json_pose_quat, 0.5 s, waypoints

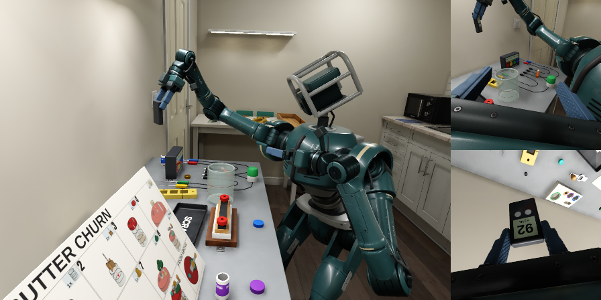R 528 -362 350, 54 4 -84, -8 100 0, 51. L 284 69 250, 0 -100 -7, -98 2 -21, 110. Base. Camera 900 670 499, -53 -80 -28, -84 54 4
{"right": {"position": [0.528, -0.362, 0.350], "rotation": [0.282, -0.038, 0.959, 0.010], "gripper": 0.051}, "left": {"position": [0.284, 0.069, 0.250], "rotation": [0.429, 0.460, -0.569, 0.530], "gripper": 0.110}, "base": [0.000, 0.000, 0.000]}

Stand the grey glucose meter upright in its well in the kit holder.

{"right": {"rotation": [0.283, -0.038, 0.958, 0.011], "gripper": 0.045}, "base": [0.028, 0.048, 0.066]}
